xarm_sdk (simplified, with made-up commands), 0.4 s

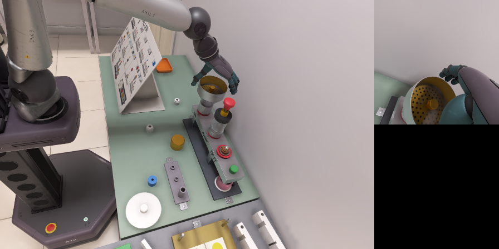R 604 -98 1032, -2 1 -100, 98 -22 -2, 96, tips 15 -21 118, 21 114 119, 4 116 120, -13 115 117, -28 111 97. Base. Camera 258 -582 1476, 34 56 -75, 93 -31 19
arm.set_servo_cartesian([603.9, -98.4, 1032.3, -179.0, -0.4, 77.3])
arm.set_gripper_position(850)
arm.move_thumb(15.4, -20.9, 118.2)
arm.move_index(20.7, 114.4, 118.7)
arm.move_middle(3.7, 115.6, 120.1)
arm.move_ring(-12.7, 115.4, 116.8)
arm.move_little(-27.5, 111.4, 97.3)
base.move(0.0, 0.0, 0.0)

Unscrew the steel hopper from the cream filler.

arm.set_servo_cartesian([605.0, -98.3, 1036.2, -179.9, 0.0, 28.5])
arm.move_thumb(16.0, -21.5, 118.0)
arm.move_middle(3.7, 116.2, 119.6)
arm.move_ring(-12.7, 115.6, 116.7)
arm.move_little(-27.8, 112.7, 96.2)
base.move(0.0, -0.2, 0.0)
